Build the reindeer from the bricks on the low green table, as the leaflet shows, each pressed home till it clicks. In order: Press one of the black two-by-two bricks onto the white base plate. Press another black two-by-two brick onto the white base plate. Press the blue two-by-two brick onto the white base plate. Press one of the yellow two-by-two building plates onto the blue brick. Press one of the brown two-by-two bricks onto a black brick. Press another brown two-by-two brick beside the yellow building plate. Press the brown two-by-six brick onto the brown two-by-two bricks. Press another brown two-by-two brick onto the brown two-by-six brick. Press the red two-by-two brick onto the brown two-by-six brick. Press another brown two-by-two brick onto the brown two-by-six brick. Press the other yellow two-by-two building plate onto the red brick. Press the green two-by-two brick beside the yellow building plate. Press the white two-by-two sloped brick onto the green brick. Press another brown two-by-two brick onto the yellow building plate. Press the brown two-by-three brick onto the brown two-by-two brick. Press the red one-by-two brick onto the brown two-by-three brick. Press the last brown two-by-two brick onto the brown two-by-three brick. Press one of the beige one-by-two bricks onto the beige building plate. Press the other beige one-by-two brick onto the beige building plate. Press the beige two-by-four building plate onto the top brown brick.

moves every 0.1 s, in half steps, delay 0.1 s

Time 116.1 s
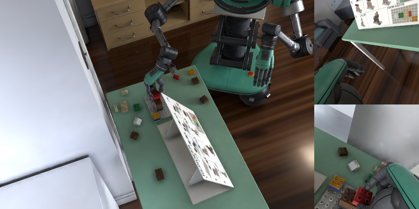C557 R469861495509597476406500465015t515526624i515565625m507545563r490542556l478542551e472833597 L589849508500600501528499596096t515512623i521394624m504394625r487393622l472396602e652860554

hold
R495506507
R492510509
R492512509
R497508505
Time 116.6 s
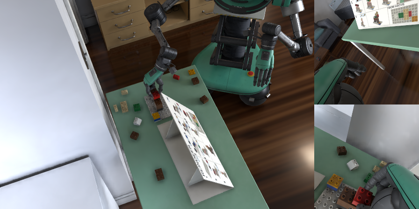C557 R468862496509597476406500465015t515526624i515565625m507545563r490542556l478542551e471834599 L589849508500600501528499596096t515512623i521394624m504394625r487393622l472396602e652860554

R500506503
R501504502
R501504502
R501506502
R498510501
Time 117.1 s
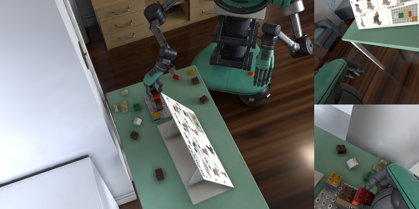C557 R468864496509597476406500465015t515526624i515565625m507545563r490542556l478542551e471835600 L589848508500600501528499596096t515512623i521394624m504394625r487393622l472396602e652860554

R498516501500498500500e495500507
R498522501
R498526501
R500526500
hold
